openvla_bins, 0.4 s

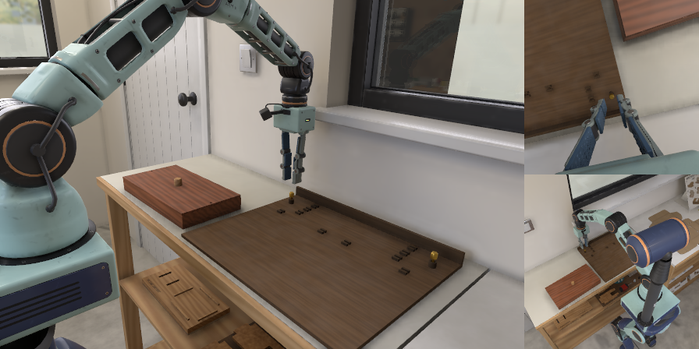R 80 -2 1018, -1 94 33, -64 -26 72, 26. Base. Camera 433, 1 -94 -34

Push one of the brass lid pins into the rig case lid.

128 148 135 128 128 128 48 128 128 128
